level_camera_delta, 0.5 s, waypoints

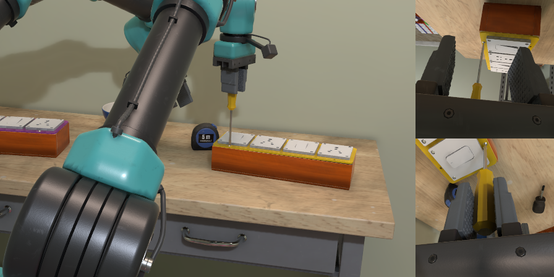R 68 300 1316, 0 100 0, -58 1 -81, 21. L -61 359 1385, 43 85 -31, 53 4 85, 57. Camera 506, 1 31 95, 100 -3 0

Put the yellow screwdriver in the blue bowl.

R500498501499492500479
